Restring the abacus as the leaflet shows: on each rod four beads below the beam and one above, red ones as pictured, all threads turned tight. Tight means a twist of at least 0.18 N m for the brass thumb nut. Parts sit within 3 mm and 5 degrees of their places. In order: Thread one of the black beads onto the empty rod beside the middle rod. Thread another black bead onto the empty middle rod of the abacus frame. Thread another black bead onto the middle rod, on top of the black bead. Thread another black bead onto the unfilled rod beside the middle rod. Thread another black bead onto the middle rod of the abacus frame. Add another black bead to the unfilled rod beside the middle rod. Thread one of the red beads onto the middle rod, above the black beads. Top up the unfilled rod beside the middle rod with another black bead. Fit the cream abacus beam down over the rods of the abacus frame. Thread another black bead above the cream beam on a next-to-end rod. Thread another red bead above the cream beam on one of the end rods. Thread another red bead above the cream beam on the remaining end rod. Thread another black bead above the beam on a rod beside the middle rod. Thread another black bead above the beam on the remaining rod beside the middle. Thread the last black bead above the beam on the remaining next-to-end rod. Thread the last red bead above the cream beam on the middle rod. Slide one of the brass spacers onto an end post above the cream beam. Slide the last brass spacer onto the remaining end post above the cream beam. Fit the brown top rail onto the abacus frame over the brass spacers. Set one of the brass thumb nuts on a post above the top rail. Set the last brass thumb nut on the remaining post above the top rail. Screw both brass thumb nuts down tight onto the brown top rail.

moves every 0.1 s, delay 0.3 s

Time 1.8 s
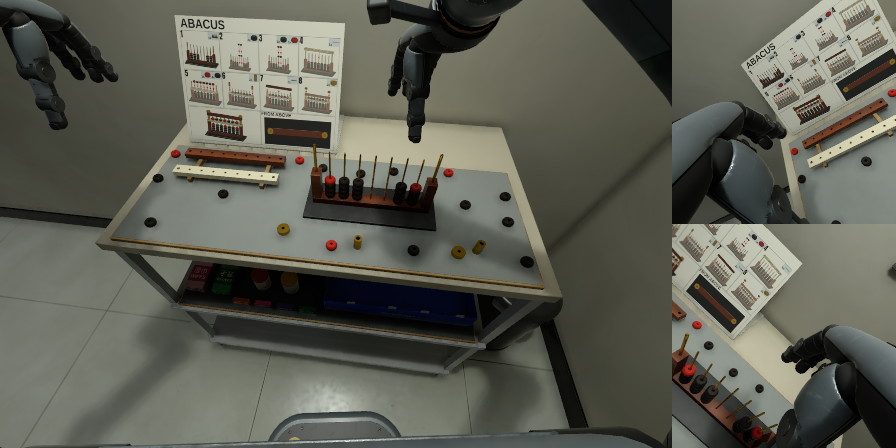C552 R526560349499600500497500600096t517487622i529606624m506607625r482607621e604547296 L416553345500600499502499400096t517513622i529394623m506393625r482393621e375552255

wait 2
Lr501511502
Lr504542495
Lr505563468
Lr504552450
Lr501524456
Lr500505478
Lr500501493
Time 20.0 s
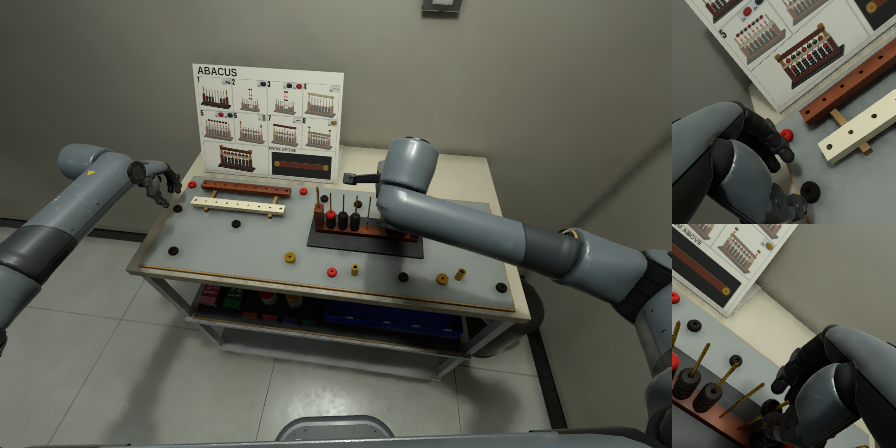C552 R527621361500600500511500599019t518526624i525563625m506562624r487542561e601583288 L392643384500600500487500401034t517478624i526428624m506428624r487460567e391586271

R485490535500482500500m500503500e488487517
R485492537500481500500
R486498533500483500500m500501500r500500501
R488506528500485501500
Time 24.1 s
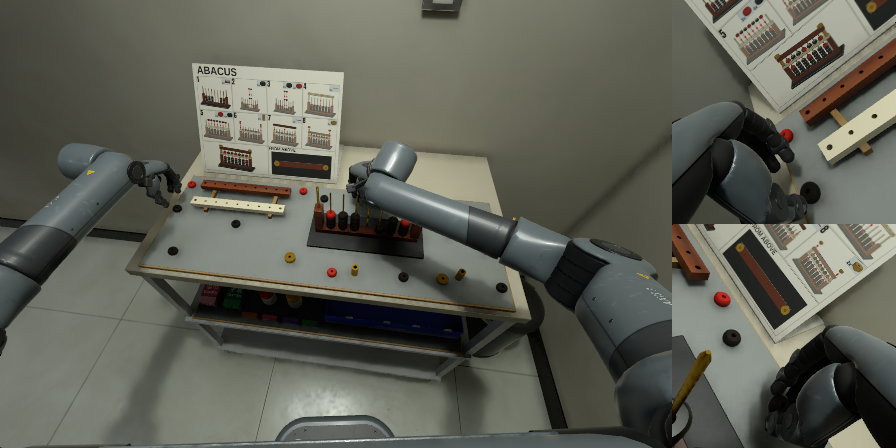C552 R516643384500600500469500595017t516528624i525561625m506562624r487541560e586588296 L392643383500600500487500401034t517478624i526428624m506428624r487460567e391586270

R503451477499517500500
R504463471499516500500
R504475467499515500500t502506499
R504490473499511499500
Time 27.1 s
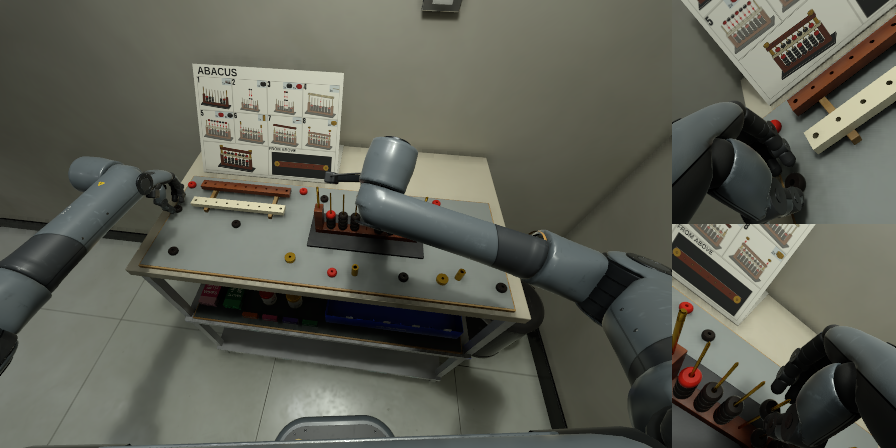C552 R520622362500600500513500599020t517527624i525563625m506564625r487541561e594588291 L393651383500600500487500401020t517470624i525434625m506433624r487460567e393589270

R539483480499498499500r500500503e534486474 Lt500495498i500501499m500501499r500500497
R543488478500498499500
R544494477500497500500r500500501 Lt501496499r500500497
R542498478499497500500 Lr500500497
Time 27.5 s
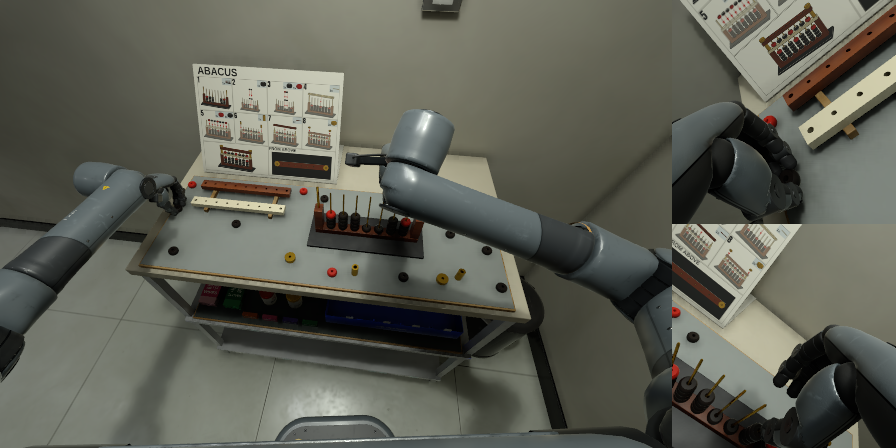C552 R529609357499600500511500599034t517521624i526572625m506571625r487540565e603583287 L393653383500600501487501401015t517468624i525436625m506436625r487460567e393590271

R542503479499498500500
R540507480499498500500
R539511480499497500500 Lr500499498
R537515481500497499500
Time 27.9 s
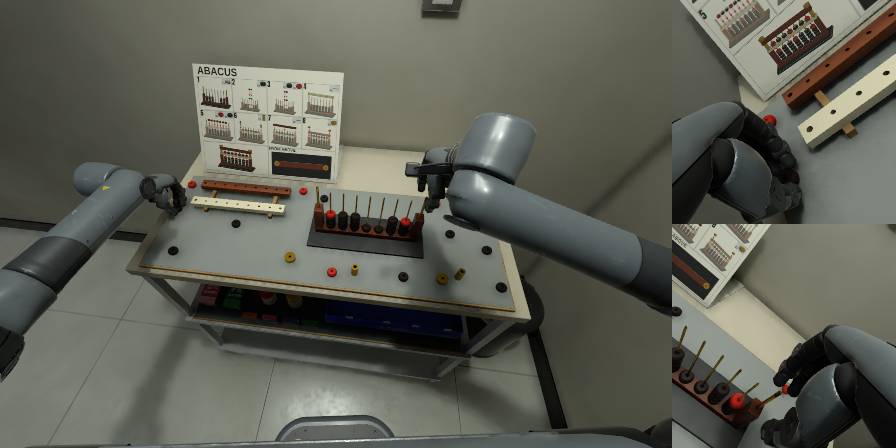C552 R548605347500600500507500600035t516521624i526572625m506572625r487540566e618576269 L393653383500600501487501401015t517467623i525436624m506436624r487460563e393590271

R535520482500498499500
R534524482500498500500 L501500500
R533529483500498500500 L502492500
R532533484499498500500 L504482500
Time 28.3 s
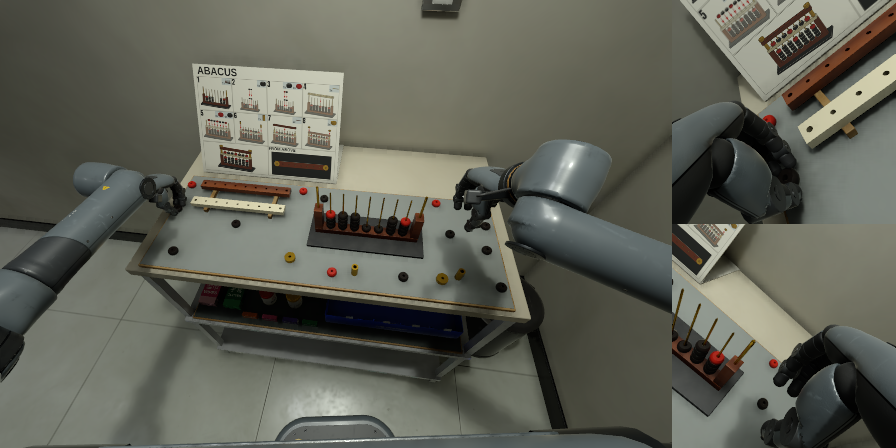C552 R565610339500600500503500600035t516521624i526572625m506572625r487540567e627564248 L393653383500600501487501401015t517467624i525436624m506436624r487459561e393590271

R531538484499498500500 L513473500
R530541484500498499500 L526470500
R528540485500498499500 L537472500
R525537487500498500500 L545476501
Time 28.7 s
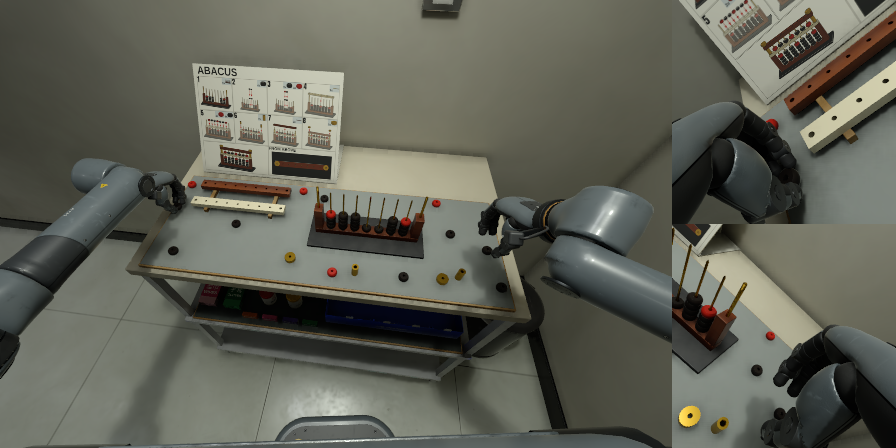C552 R579621331499600500499500600035t516521624i526572625m506572625r487540567e628563230 L394649382500600500487500401015t517467624i525436624m506436624r487459561e392589270

R518530491 L550479501
R510521495500499500500 L551478501e506500510
R504510498 L550479500
R501503499 L549478500
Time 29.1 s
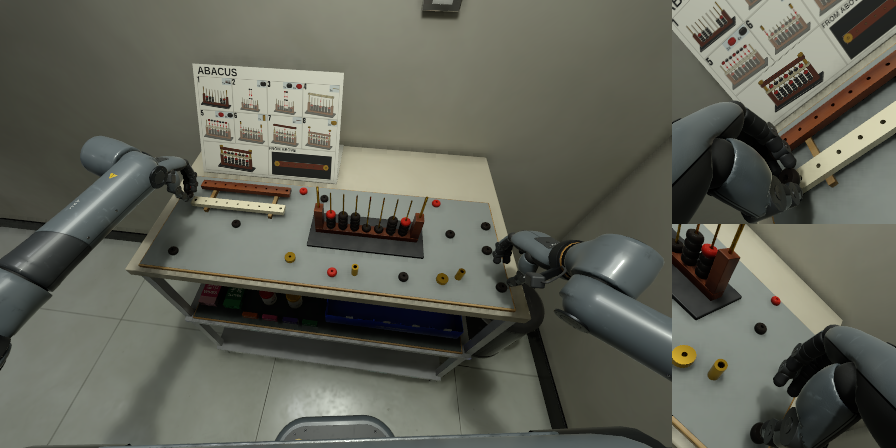C552 R591638325500600500496500600035t516521624i526572625m506572625r487540567e626567220 L409637382500600500487500401015t517467624i525436624m506436624r487459560e392588270

L549479499
L550479499
L550481498
L551481497
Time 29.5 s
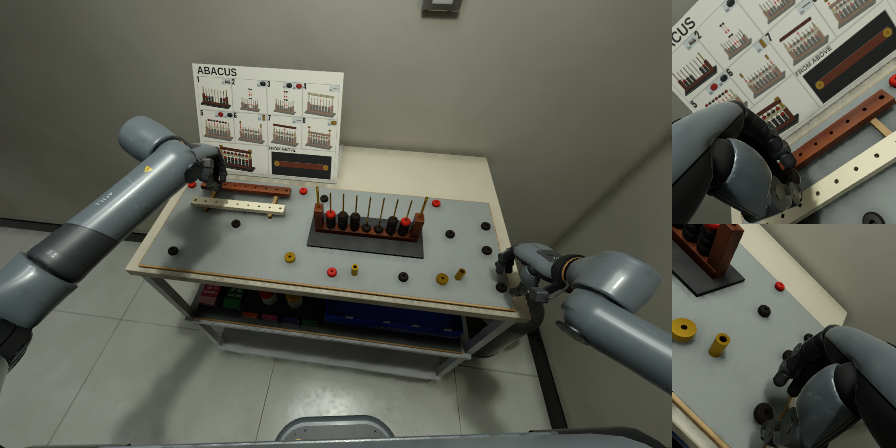C552 R594644323500600500495500600035t516521624i526572625m506572625r487540567e625569218 L431628382500600500487500401015t517467624i525436624m506436624r487459560e395589274

L549483495
L549484494
L549487492
L550489490e522499517
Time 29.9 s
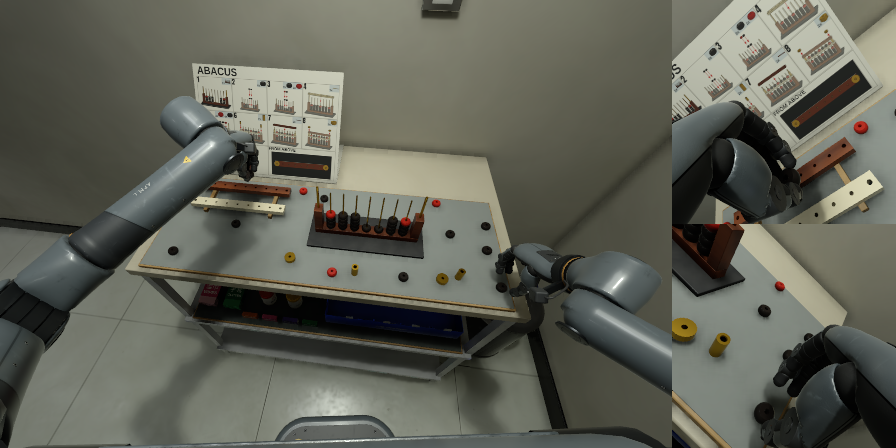C552 R594644323500600500495500600035t516521624i526572625m506572625r487540567e625569218 L452619381500600500487500401015t517467624i525436624m506436624r487459560e403590282

L550490489
L550491487
L550494485
L549496484
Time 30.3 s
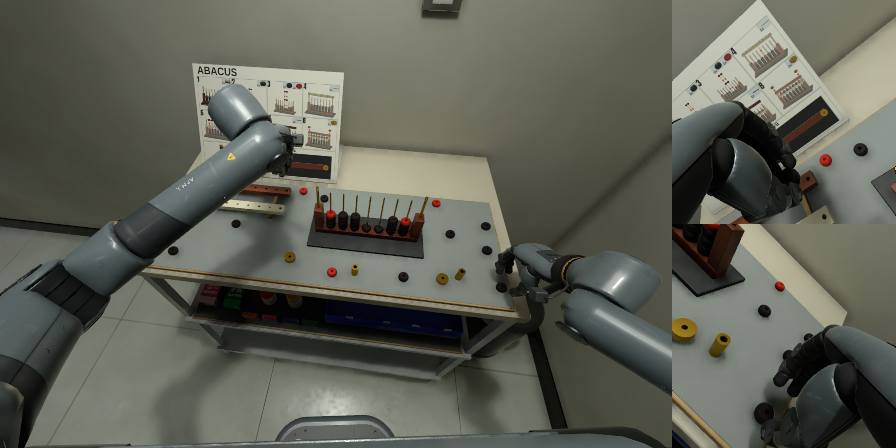C552 R594644323500600500495500600035t516521624i526572625m506572625r487540567e625569218 L474613378500600500487500401015t517467624i525436624m506436624r487459560e412591289

L550497482
L550498481
L547499481e529498508
L544500481e527497507
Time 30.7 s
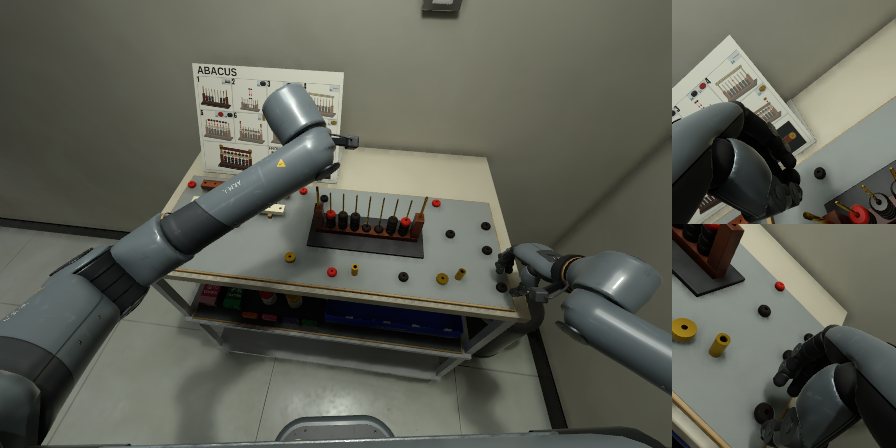C552 R594644323500600500495500600035t516521624i526572625m506572625r487540567e625569218 L496610372500600500487500401015t517467624i525436624m506436624r487459560e424591295

L531503486
L518505492
L507504497
hold
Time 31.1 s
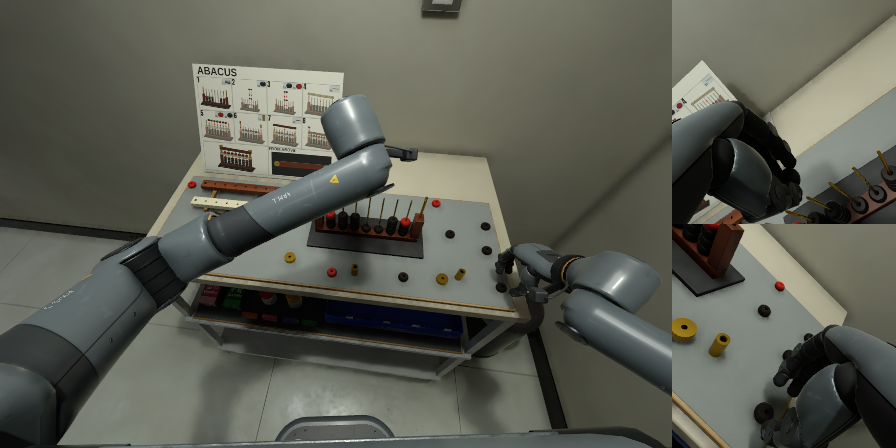C552 R594644323500600500495500600035t516521624i526572625m506572625r487540567e625569219 L516610364500600500487500401015t517467624i525436624m506436624r487459560e437591298

hold
L500500500
L500501500
L500506499
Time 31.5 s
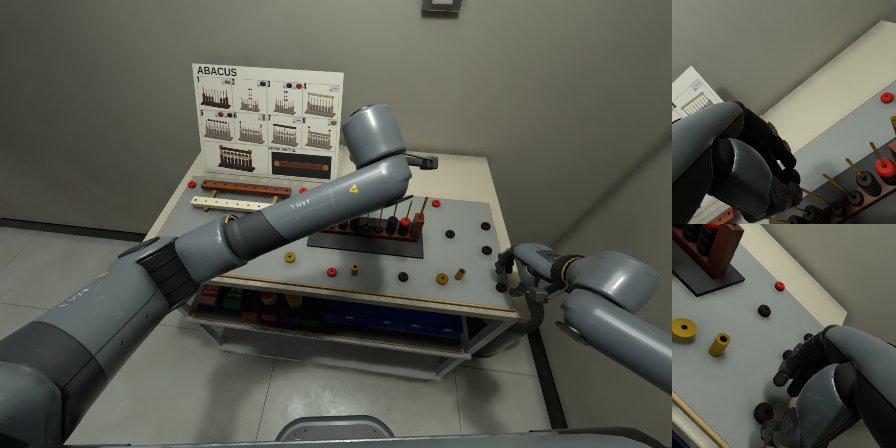C552 R594644323500600500495500600035t516521624i526572625m506572625r487540567e625569218 L521611361500600500487500401015t517467624i525436624m506436624r487459560e440591299

L499512498
L499513498
L499512499
L500515500
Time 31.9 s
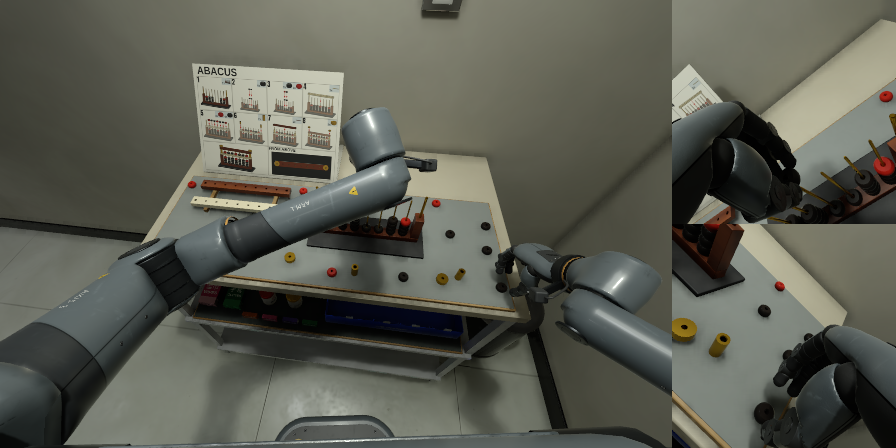C552 R594644323500600500495500600035t516521624i526572625m506572625r487540567e625569218 L521613361500600500487500401015t517467624i525436624m506436624r487459560e440592298

L500518500
L500519500
L499518500
L500511500
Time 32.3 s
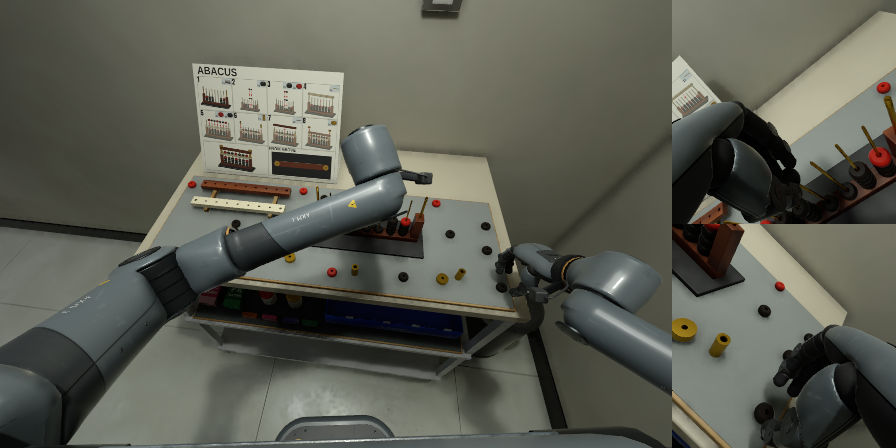C552 R594644323500600500495500600035t516521624i526572625m506572625r487540567e625569219 L521619361500600500487500401015t517467624i525436624m506436624r487459560e439594297

hold
Lt499497499
hold
R500501500t500505500i500495500m500497500
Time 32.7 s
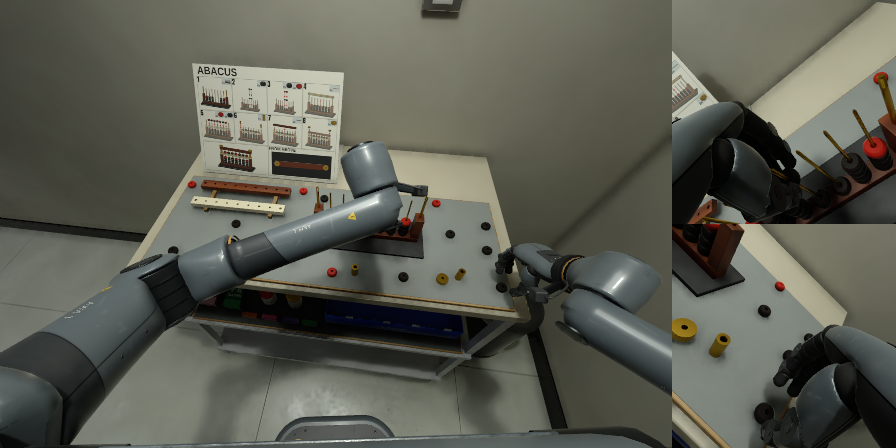C552 R594644323500600500495500600035t516521624i526572625m506572625r487540567e625569218 L521625361500600500487500401015t517467624i525436624m506436624r487459560e439596295

R501507501t500507500i499492500m500495500 Lt500499500i500501500m500501500
R501514501m500495500 L500497500t501500500i500499500m500499500
R501518501t500506500i499492500m500494500 L500488500t501501500i500498500
R500518501t500505500i499492500m500494500 L500477500t501502500i500497500m500498500
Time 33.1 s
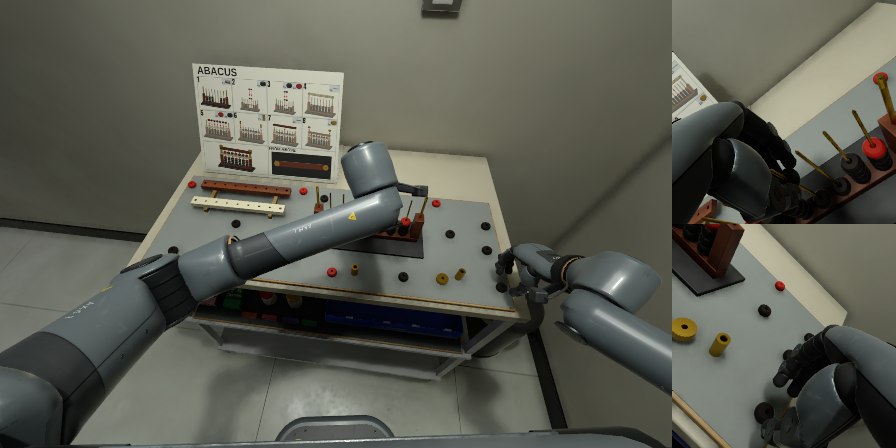C552 R594645324500600500495500600031t517523624i526570625m506570625r487540567e625569219 L521625361500600500487500401015t516467623i525436624m506436624r487459560e439596295

R500514500t500505500i499492499m500494500 L498465499500501500500t500504500i500497500m500497500e500488509
R500508499t500501500i500497499m500494500 L494459498t500510500i501492500m500492500r500501503e497485510
R501505499t501502499m500494500 L481464498500501500500i500495500m500494500r500501504
Rt501506498i500495498m500499499 L468477497m500497500r500501505
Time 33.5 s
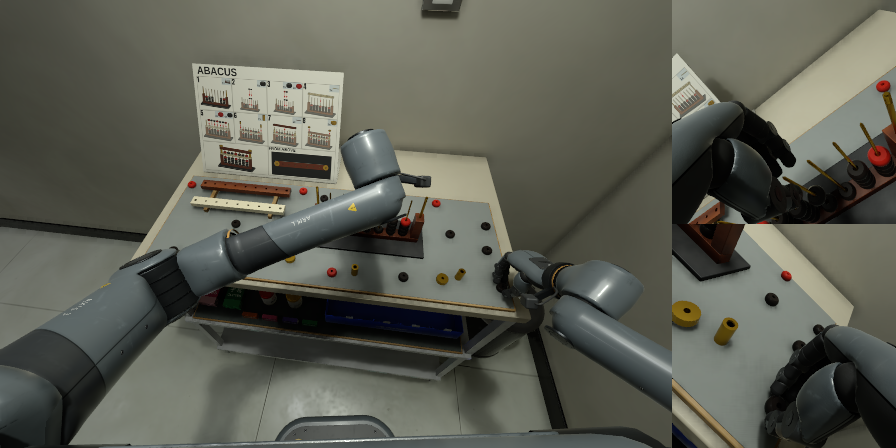C552 R594652324500600500495500600017t516529624i525561626m506563625r487540567e623574219 L521619361500600500487500401019t517469624i525433624m506434624r487459560e439595296

Rt501509498i499493498m500499498r500500498 L456490496499502500500
Ri499494499r500500497 L448497495r500500502
R501504499 L445500495500502501500
Rr500500497 L446501494500502501500
